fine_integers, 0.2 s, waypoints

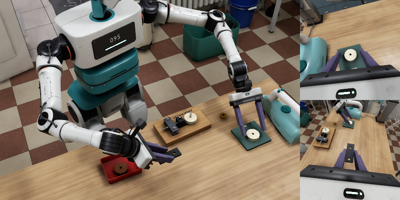R 626 -131 1059, 12 69 -71, 98 -17 0, 31. L 671 293 907, 67 -25 -70, -35 -94 0, 78. Base. Camera 1206 -596 2078, -57 41 -71, 61 79 -4
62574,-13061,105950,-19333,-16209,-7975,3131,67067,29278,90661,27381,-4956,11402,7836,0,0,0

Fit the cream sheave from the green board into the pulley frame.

62538,-13066,106020,-19321,-16204,-7991,43,67282,29217,89337,27380,-4949,11450,7486,-7,3,0
